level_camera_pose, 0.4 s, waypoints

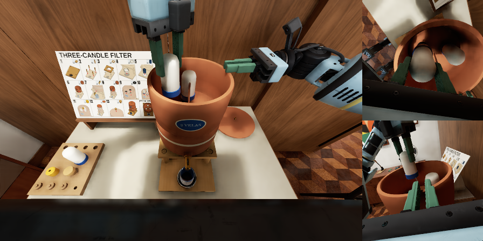R 136 168 334, -100 5 -2, -2 0 100, 12. L -28 140 280, 0 100 -1, 66 1 75, 47. Base. Head 0 51. Camera 555, 0 78 63, 100 0 0
R534542334400505498498500600012 L493535320500600499566501575047 B500500500 E500500

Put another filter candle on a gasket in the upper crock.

R534543334400506498498500600012 L494547319500600500566500575035
